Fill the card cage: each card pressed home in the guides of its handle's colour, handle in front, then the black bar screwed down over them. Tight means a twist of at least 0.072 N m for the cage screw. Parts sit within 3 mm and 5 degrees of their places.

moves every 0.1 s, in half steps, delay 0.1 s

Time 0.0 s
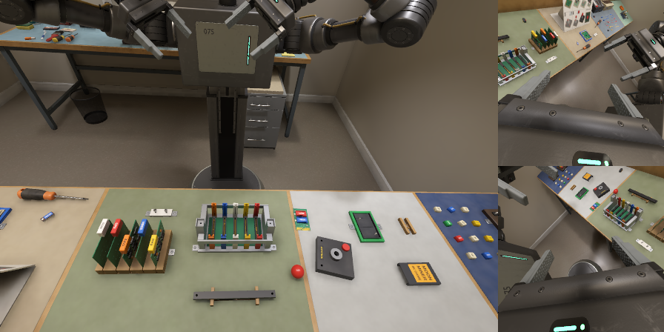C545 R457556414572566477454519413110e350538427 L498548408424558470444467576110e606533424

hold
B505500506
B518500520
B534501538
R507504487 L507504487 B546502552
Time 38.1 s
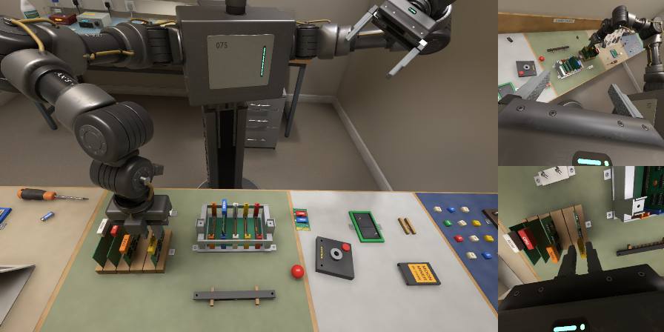C545 R452632318500600500600500505019e405544352 L568544381434558452427467560110e645545451

R500534500
R498524500
hold
R500504500
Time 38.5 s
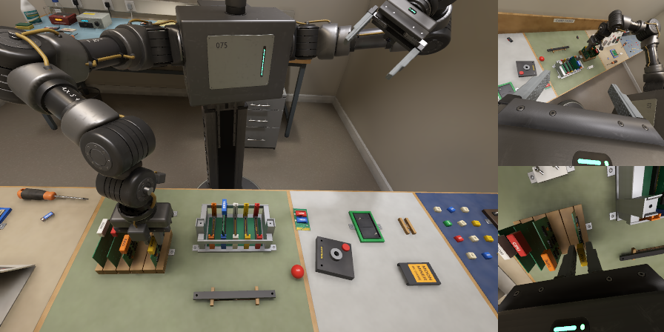C545 R452638318500600500600500505019e406548351 L568544381434558452427467560110e645545451

R502500500
R502500500500498500481
hold
R500498500500500500500
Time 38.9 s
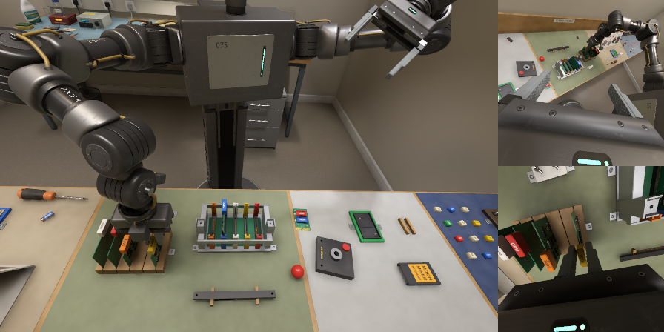C545 R453638318500600500600500505016e406548351 L568544381434558452427467560110e645545451

hold
hold
hold
hold
hold
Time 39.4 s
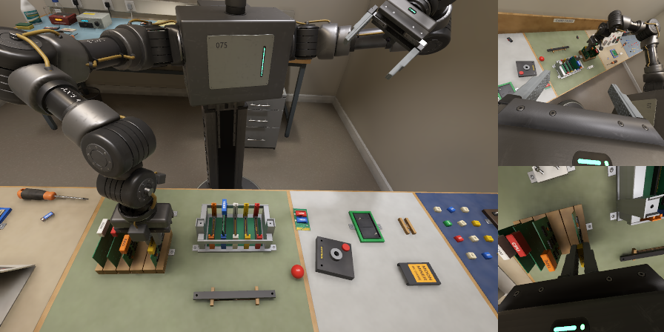C545 R452638318499600500600501505011e406548351 L568544381434558453427467560110e645545451

R500486500
R500468500e497478506
R502446502e497462510
R502426502e499450514
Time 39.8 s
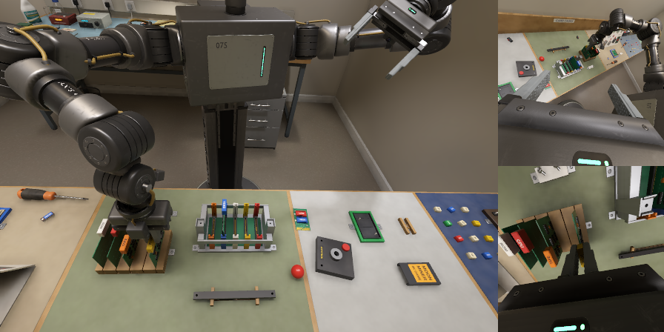C545 R452634318500600500600500505011e406546351 L568544381434558453427467560110e645545451

R502406502e502428522
R502396500500496500500e510422525
R512406505500480500500e520422526
R525430510500460500500e528436521
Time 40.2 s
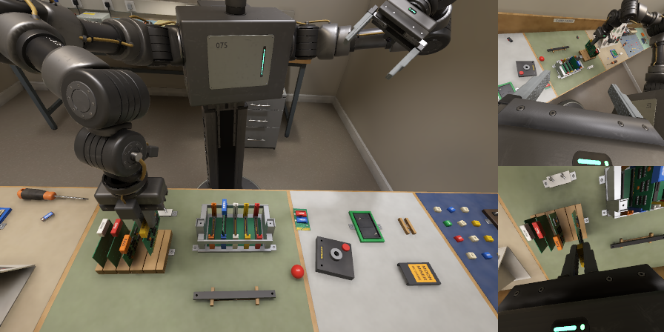C545 R453615318500600500600500507011e406533355 L568544381434558452427467560110e645545451

R537462515500442502500e533456511
R545486516500430502500e534476503
R547500518500426500500e534486499
R547500518502426498500e532488501
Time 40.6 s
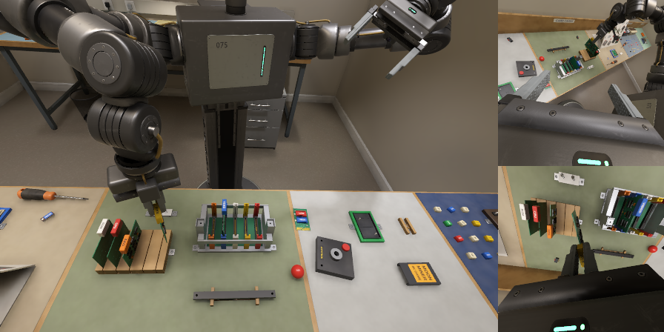C545 R462608322500600500584500554011e414523358 L568544381434558452427467560110e645545451

R547498518500426500500e532494497
R546500520500428500500e532496497
R546500520500426500500
R547500518500426500500
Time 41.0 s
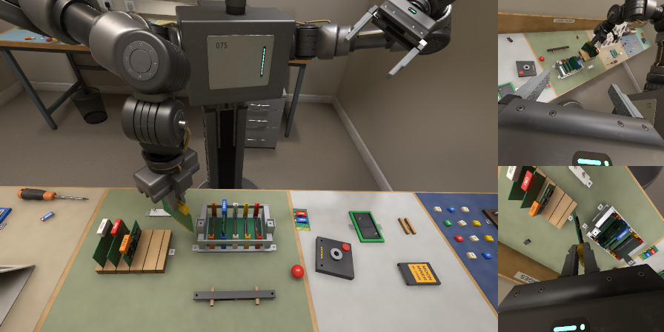C545 R470608325500600500552500585011e419522358 L568544381434558452427467560110e645545451

R547500518500426500500
R547500518500428500500
R545500518500426500500e540484505
R547500518500426498500e540482507
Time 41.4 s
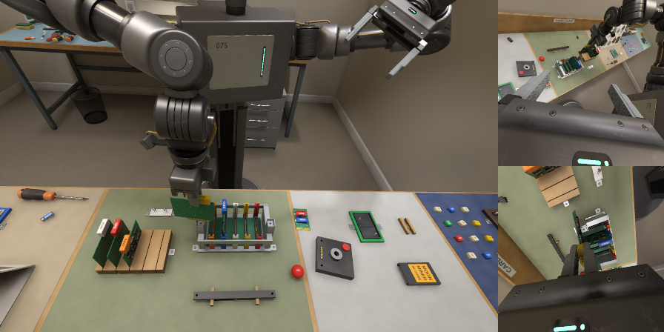C545 R480608329500600500502500600011e427520358 L568544381434558452427467560110e645545451

R547498518500426498500
R547498518500428500500
R545498518500426500500
R547500518500426500500
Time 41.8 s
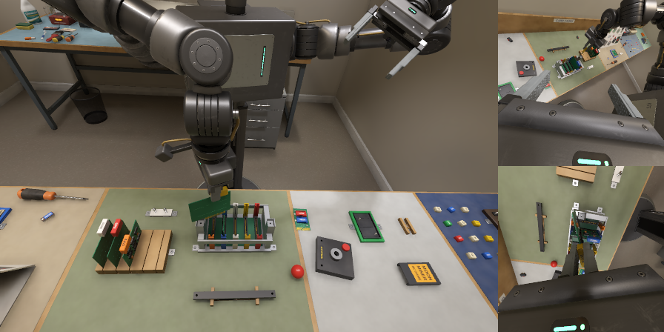C545 R489608333500600500452500588011e435517360 L568544381434558452427467560110e645545451

R547500518500426500500
R546500520500426500500e545486516
R546500520500426498500e539494511
R545500518500428498500e536502505
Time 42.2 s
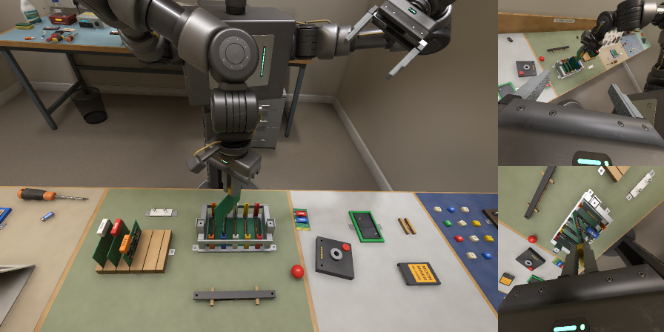C545 R499608337500600500414500551011e444515362 L568544381434558453427467560110e645545451

R545502518500428500500e538504505
R543510516500432500500e541502508
R531534513500450500500
R517556508500472500500
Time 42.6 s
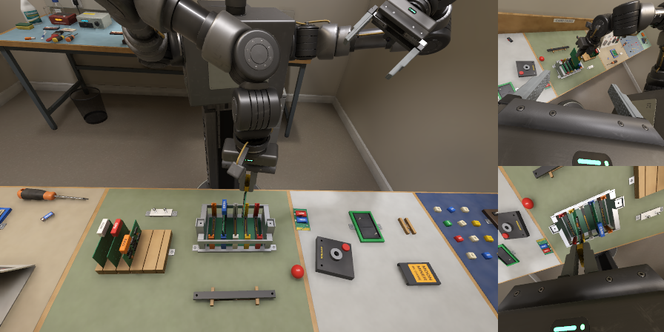C545 R508610340500600500400500504011e452515363 L568544381434558453427467560110e645545451

R506556505500488498500
R500538500
R498518498
hold
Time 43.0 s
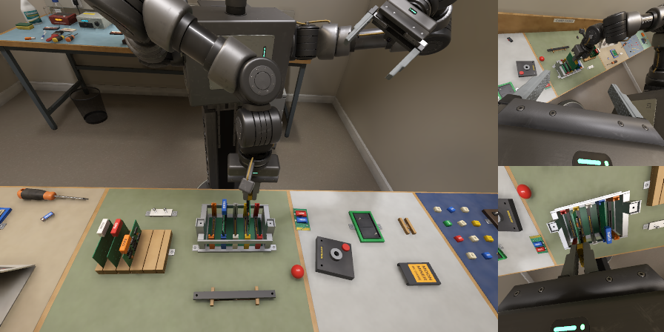C545 R509620341500600500400500496011e455520361 L568544381434558453427467560110e645545451

hold
hold
hold
hold
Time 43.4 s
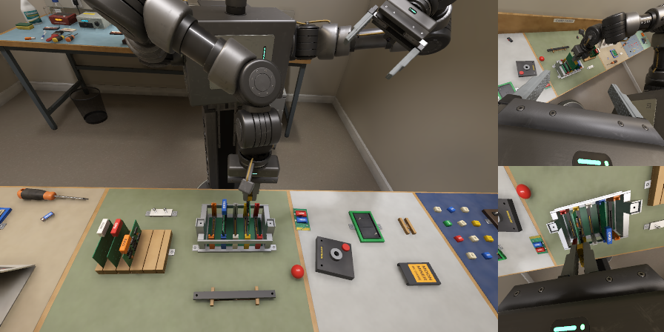C545 R509620341500600500400500496011e455521360 L568544381434558452428467560110e645545451

hold
hold
hold
R500512502
R498524504
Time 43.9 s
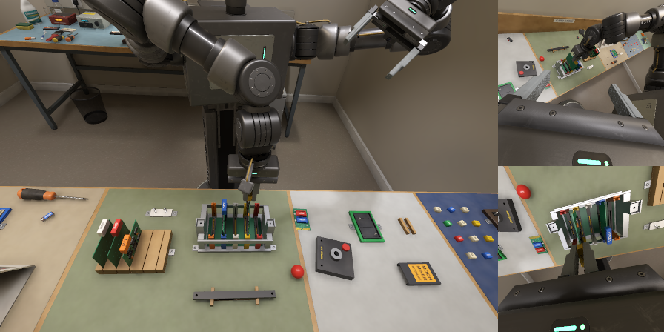C545 R509620341500600500400500496011e455521360 L568544381434558452427467560110e645545451

R498538504500500502500
R498544500e502540480
R500548500
R500546500
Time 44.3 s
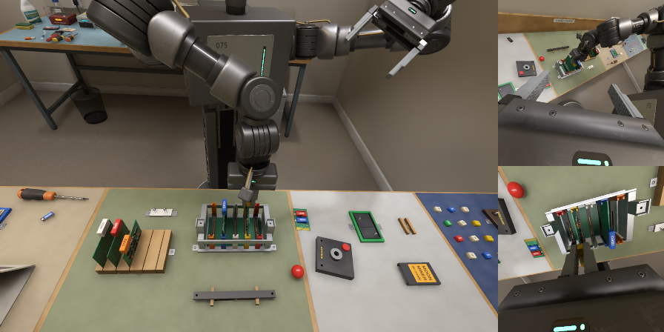C545 R509628341500600500400500496011e456526358 L568544381434558452427467560110e645545451

R500538500
R500528500
R500520500
R500518500
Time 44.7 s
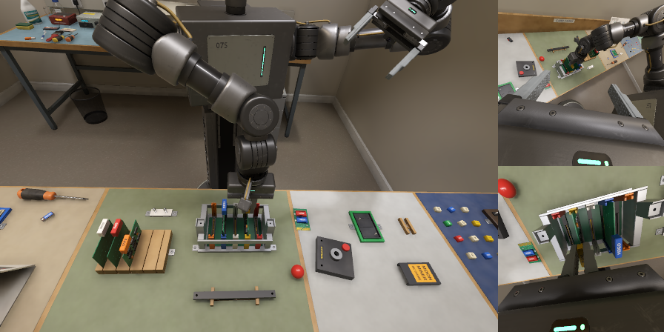C545 R509635341500600500400500496011e457532355 L568544381434558452427467560110e645545451

R498524500
R498528498
R498526498
hold
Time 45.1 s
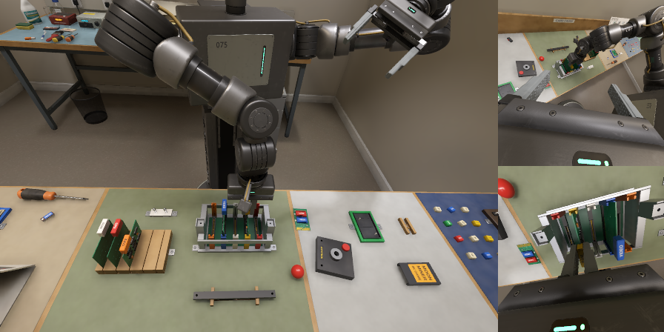C545 R509636341500600500400500496011e458534355 L568544382434558452427467560110e645545451

R498520500500500500500
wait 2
R500512500
R500504500500500500510
R500504500500500500508
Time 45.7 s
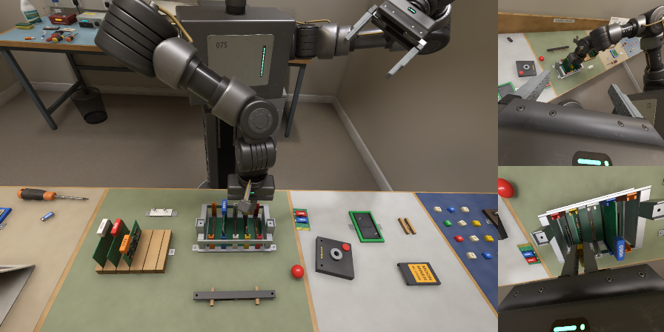C545 R509636341500600500400500496011e458534355 L568544382434558452427467560110e645545451

R500502498
hold
hold
hold
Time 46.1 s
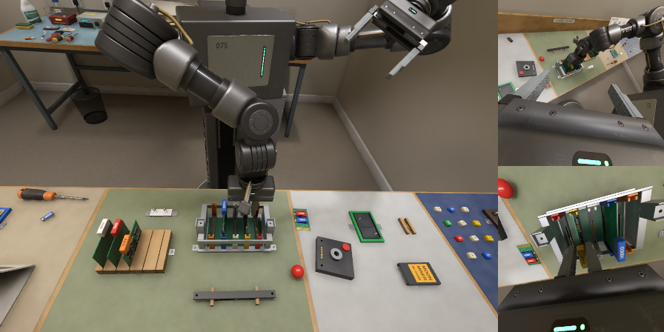C545 R509637341500600500400500496019e458534355 L568544381434558452428467560110e645545451

hold
R500500500
hold
hold
hold
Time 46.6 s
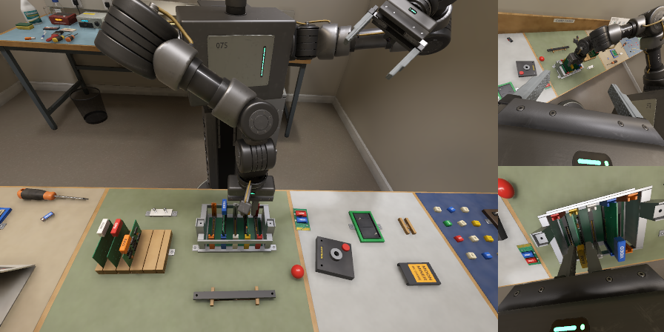C545 R509637341500600500400500496019e458534355 L568544381434558452427467560110e645545451

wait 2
R500484500
R498468500500502500500
R488454497500514500500
R474452494500530500500
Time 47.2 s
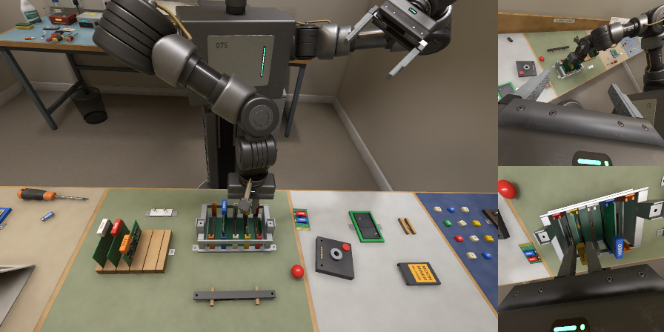C545 R509634341500600500400500497019e457532355 L568544381434558453428467560110e645545451

R457468486500552500500
R443488483500568500500e445498489
R437500481502576500500e441506487
R435500480500576500500e441508489
